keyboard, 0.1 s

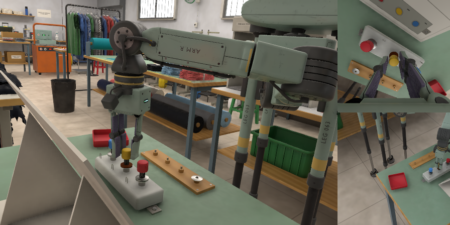R -79 253 579, 0 100 0, -92 0 38, 28. Camera 1143, 2 27 96, 100 -7 0

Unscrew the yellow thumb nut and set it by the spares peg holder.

> s1 e12
